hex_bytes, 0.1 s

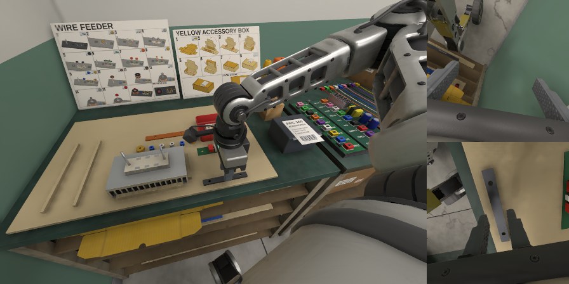R 35 361 251, 0 100 0, -23 0 97, 27. L -313 164 -289, 0 100 0, -86 0 -51, 110. Base. Head -30 45. Camera 409, 0 70 71, 100 0 0

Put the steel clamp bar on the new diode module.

7FF7FF858800800800C09800800800800800800000800800800800800
